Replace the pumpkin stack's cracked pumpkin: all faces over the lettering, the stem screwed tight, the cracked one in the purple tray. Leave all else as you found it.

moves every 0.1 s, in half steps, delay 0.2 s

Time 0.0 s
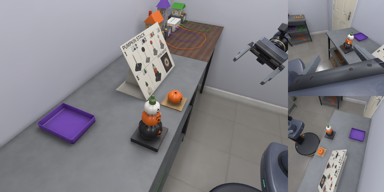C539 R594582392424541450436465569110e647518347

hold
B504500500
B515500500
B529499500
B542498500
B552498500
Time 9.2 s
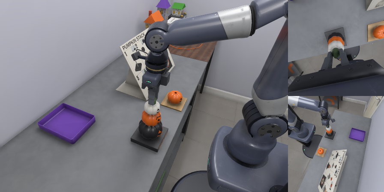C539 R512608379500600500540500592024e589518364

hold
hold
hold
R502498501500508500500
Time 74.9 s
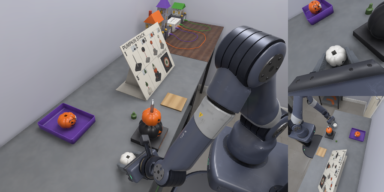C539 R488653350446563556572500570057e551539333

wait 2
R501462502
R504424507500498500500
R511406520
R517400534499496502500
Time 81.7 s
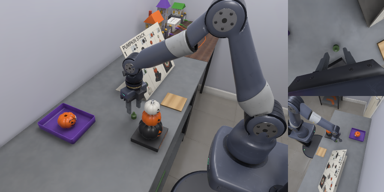C539 R494645407500600500570500571046e555534381

R500542500
R502526501
hold
hold
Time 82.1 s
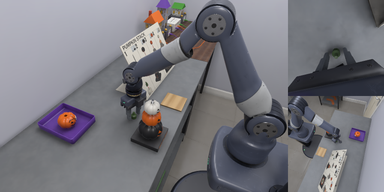C539 R494655407500600500570500571046e550538383

R502498501500500500467
hold
hold
hold
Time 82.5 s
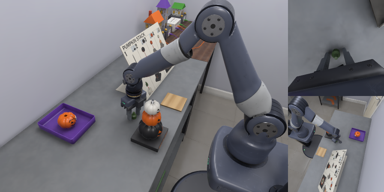C539 R494656407500600500570500571037e550538383

hold
hold
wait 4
R503498497
hold
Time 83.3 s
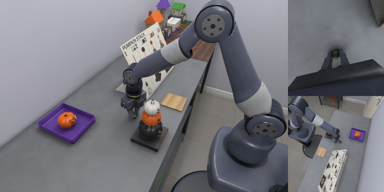C539 R494656407500600500570500571024e550538383

hold
R502500501
hold
R502494501
R502466501500498500500
R503434497500496500500
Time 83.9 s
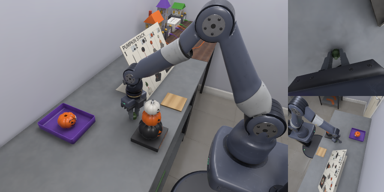C539 R494655406500600500570500571024e550538383

R513412485500494500500
R520404474500490500500
R524404465500488500500
R526408462500486500500
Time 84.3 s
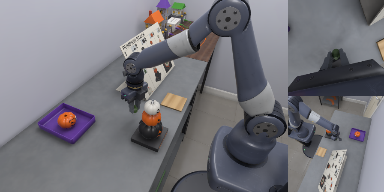C539 R495641404500600500567500574024e557532380

R526406462498486499500
R526406462499486498500
R527410458501486498500
R532414455500486500500
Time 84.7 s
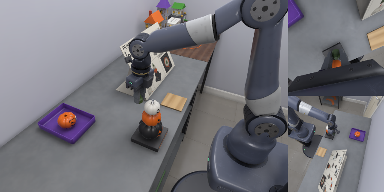C539 R501620396500600500560500580024e571524372

R540420447498486499500
R543436446498486499500
R536476454500486500500
R523514469500490500500
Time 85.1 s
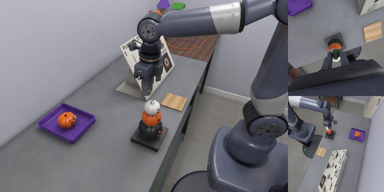C539 R508602385500600500550500586024e585519366

R510520486
hold
R502500501498500499500
hold
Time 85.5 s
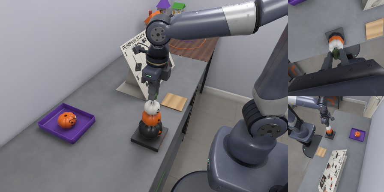C539 R512602379500600500545500589024e591518363

R501500502
R499510502
R499520502
R500526500
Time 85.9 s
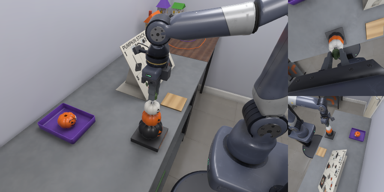C539 R512603379500600500545500589024e591518364

R500524500
hold
R502504499
hold
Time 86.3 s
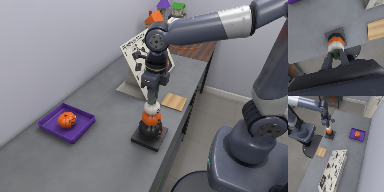C539 R512608379500600500545500589024e589518364

hold
R502502499500546500500
R502502499500592500500
R502502499498608499500
R502502499498608499500
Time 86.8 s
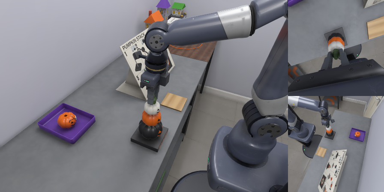C539 R512608379500600500557500582024e589518364

R502502499498610499500
R502502499498610499500
R501502498498612499500
R501502498498612499500
